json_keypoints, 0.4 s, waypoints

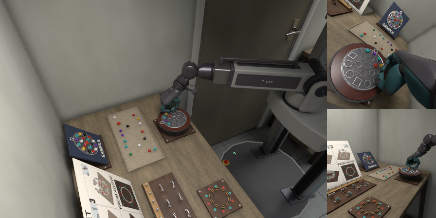R 628 -184 63, -8 -1 -100, 99 8 -8, 0, tips 18 37 104, 19 57 104, 7 33 76, -8 29 69, -17 30 61. Base. Camera 882 548 828, -21 -69 -69, -96 29 0
{"arm": {"points": [637.0, -183.5, 182.8, 617.8, -185.1, 64.0, 637.7, -183.5, 62.4], "thumb": [17.8, 36.9, 104.0], "index": [19.2, 56.9, 103.6], "middle": [6.6, 32.8, 76.1], "ring": [-7.7, 29.3, 69.0], "little": [-16.8, 30.5, 60.9]}, "base": [0.0, 0.0, 0.000]}

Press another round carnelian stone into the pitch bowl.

{"arm": {"points": [668.4, -200.1, 197.4, 649.7, -202.4, 78.4, 670.8, -200.5, 77.0], "thumb": [17.7, 32.6, 104.2], "index": [18.3, 62.5, 104.8], "middle": [6.6, 34.8, 83.1], "ring": [-8.2, 29.2, 74.7], "little": [-16.7, 30.4, 66.2]}, "base": [-0.2, 0.0, 0.000]}
